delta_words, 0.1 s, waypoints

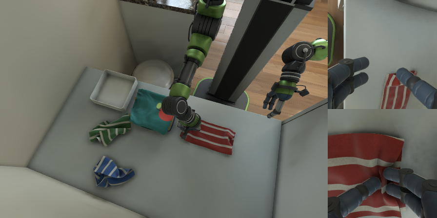R 78 814 226, 0 100 0, -95 0 31, 5, tips 0 -11 143, 12 10 145, -12 11 145. L 413 704 267, -12 91 -41, -25 -42 -87, 36, tips 0 27 146, 12 -26 146, -12 -26 147. Base. Camera 831, -5 93 37, 100 5 0

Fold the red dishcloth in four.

R right 3 down 2 near 1 close 5t500524487i500480491m500480491 L right 0 open 1t500500500i500500500m500500500 B500500500
